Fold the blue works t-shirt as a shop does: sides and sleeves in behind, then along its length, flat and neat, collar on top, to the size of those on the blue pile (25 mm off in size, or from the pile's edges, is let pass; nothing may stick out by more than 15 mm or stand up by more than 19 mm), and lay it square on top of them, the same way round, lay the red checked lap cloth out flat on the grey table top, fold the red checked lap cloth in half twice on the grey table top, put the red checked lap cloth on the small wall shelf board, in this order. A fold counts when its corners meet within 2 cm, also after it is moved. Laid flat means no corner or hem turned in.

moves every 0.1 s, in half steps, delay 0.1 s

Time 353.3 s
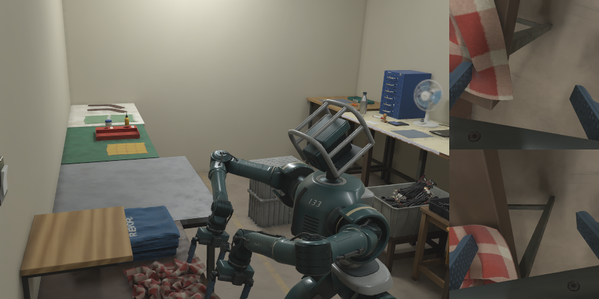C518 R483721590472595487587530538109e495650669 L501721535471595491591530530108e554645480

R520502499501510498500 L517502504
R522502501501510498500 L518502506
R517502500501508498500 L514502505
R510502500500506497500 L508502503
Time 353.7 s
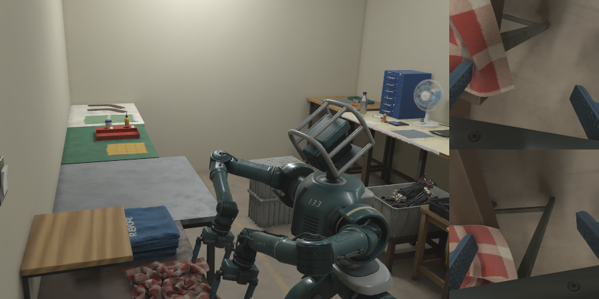C518 R487721590471595490590530532109e495650667 L505721536471595491590530530108e555645479

R504502501 L503502502
hold
hold
hold
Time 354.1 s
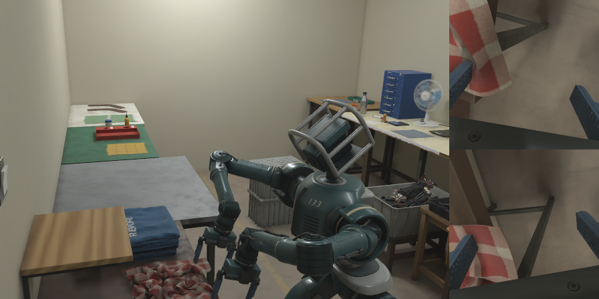C518 R488721590472595491591530529109e495650667 L506721537471595491590530530108e555645479

R499498504500500503500 L502498497499502502500
R499494509498500506500 L502494494498502506500e508490496
R493492510495500514500 L497492490496500512500
R488494506493498520494 L491494491494500518495
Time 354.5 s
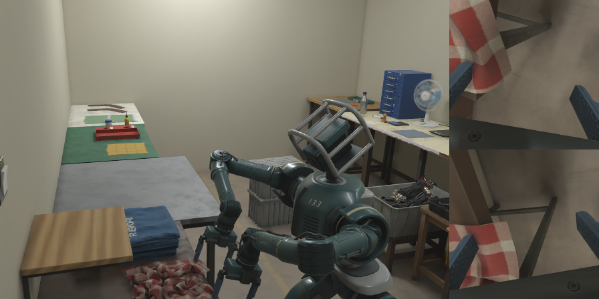C518 R488720592466594489589535529109e495649669 L506720535467594489589535529108e556644478

R484500501493498524500e502498504 L487500494493502524500
R485504497491500526493 L485504494493500527495
R485506494491500526500 L485504494493500527500
R485506494491500526496 L485504497491500526496
